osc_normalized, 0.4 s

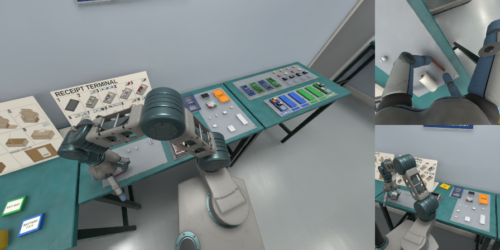R 212 466 34, 0 -1 -100, -48 88 0, 45, tips 0 -32 157, 124 0 138, 0 32 157, -124 0 138. Base. Camera 13 159 636, 59 -4 -81, -6 -100 0

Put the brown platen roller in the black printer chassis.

[0.001, 0.004, -0.060, 0.005, -0.001, 0.009, 0.43, 0.000, 0.000, 0.000, 0.000, 0.000, 0.000, 0.000, 0.000, 0.000, 0.000, 0.000, 0.000, 0.000, 0.000, 0.000]
